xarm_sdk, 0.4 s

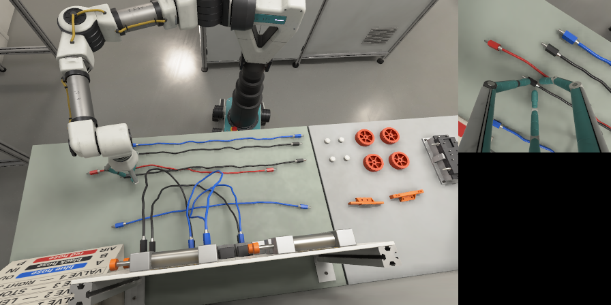R 552 -447 21, 4 -18 -98, -19 96 -18, 24, tips 0 -18 198, 16 9 200, -16 10 199. Base. Camera 797 -125 904, -38 3 -93, -6 100 6
arm.set_servo_cartesian([552.4, -447.2, 20.6, -169.6, 0.0, -168.6])
arm.set_gripper_position(116)
arm.move_thumb(0.0, -17.7, 198.4)
arm.move_index(16.3, 9.1, 199.5)
arm.move_middle(-16.2, 9.5, 199.5)
base.move(0.0, 0.0, 0.0)

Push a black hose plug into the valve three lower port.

arm.set_servo_cartesian([553.3, -453.1, 13.6, -166.0, -0.1, -168.6])
arm.set_gripper_position(121)
arm.move_thumb(0.0, -19.5, 200.2)
arm.move_index(17.1, 9.6, 199.4)
arm.move_middle(-16.0, 9.1, 199.6)
base.move(0.0, 0.1, 0.0)
